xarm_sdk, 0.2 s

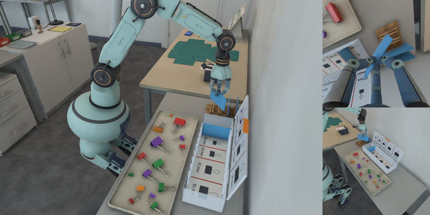R 500 38 156, 3 0 -100, 84 54 3, 0, tips 0 -8 145, 5 4 145, -4 4 145. Base. Camera 443 -885 714, -19 79 -59, 97 23 0
arm.set_servo_cartesian([499.7, 38.5, 155.6, 178.3, 1.1, 122.6])
arm.set_gripper_position(0)
arm.move_thumb(0.0, -8.1, 145.2)
arm.move_index(5.1, 3.7, 144.6)
arm.move_middle(-4.5, 3.7, 145.2)
base.move(0.0, 0.0, 0.0)

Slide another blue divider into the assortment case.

arm.set_servo_cartesian([489.1, 7.7, 155.2, 178.6, 1.5, 132.0])
arm.set_gripper_position(256)
arm.move_thumb(0.0, 21.4, 123.0)
arm.move_index(-28.7, -16.2, 109.2)
arm.move_middle(30.0, -17.4, 107.7)
base.move(0.1, 0.0, 0.0)
